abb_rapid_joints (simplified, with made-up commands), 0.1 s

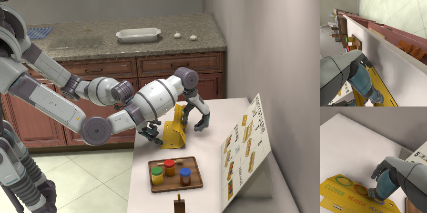R joints 54 18 -25 73 27 -96 39, 795 -197 924, -36 22 -91, 86 -31 -42, 35, tips 22 32 153, 30 87 155, 5 87 155. L joints 44 14 -58 101 25 -62 -62, 643 -171 895, 77 3 -64, 21 93 29, 70, tips 21 4 153, 19 -118 155, 9 -54 92. Torso joints 556. Camera 330 -1685 1815, 19 87 -45, 97 -25 -7
T_ROB_R: MoveAbsJ [53.6,18.0,-24.6,73.5,26.8,-96.3,39.3], v10, fine, tool0;
T_ROB_R: g_MoveTo 35.1;
T_ROB_R: Set_thumb [22.1,31.6,153.1];
T_ROB_R: Set_index [29.6,87.1,154.6];
T_ROB_R: Set_middle [5.5,87.0,154.7];
T_ROB_L: MoveAbsJ [43.8,13.8,-57.7,101.1,25.0,-61.5,-61.7], v10, fine, tool0;
T_ROB_L: g_MoveTo 69.6;
T_ROB_L: Set_thumb [21.5,4.1,153.4];
T_ROB_L: Set_index [18.7,-117.9,154.6];
T_ROB_L: Set_middle [9.0,-53.9,92.5];
Set_torso [555.9];

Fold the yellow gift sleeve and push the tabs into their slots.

T_ROB_R: MoveAbsJ [51.9,18.2,-24.0,76.6,27.7,-99.1,40.4], v150, fine, tool0;
T_ROB_R: g_MoveTo 38.6;
T_ROB_R: Set_thumb [21.5,28.5,153.5];
T_ROB_R: Set_index [29.6,87.0,154.6];
T_ROB_R: Set_middle [5.5,87.4,154.9];
T_ROB_L: MoveAbsJ [44.2,13.3,-58.3,100.3,24.1,-62.7,-61.7], v80, fine, tool0;
T_ROB_L: g_MoveTo 71.9;
T_ROB_L: Set_thumb [21.8,3.6,153.4];
T_ROB_L: Set_index [26.7,-123.9,154.6];
T_ROB_L: Set_middle [9.0,-54.0,92.1];
Set_torso [554.9];
